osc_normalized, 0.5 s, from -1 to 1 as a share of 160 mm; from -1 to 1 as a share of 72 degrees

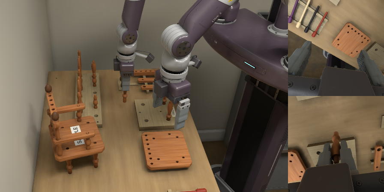R 414 -263 137, 0 0 -100, -41 -91 0, 20. L 494 106 308, 0 0 -100, 0 -100 0, 94. Base. Camera 970 667 925, -45 -65 -61, -84 53 6

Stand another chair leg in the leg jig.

[-0.210, 0.570, -0.083, 0.000, 0.000, 0.000, 1.00, 0.000, 0.005, 0.000, 0.000, 0.000, 0.000, -1.00, 0.000, 0.000, 0.000]
